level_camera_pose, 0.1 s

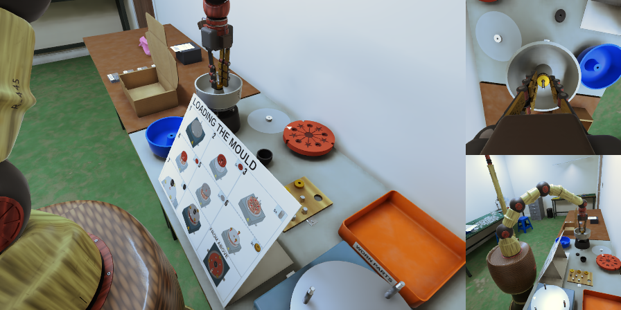R -46 425 825, 0 100 -1, -74 -1 -67, 28. Base. Camera 613, 1 69 73, 100 -1 0
R488606456500600499426499433028 B500500500

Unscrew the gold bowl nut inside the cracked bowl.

R488606456500600499468499405000
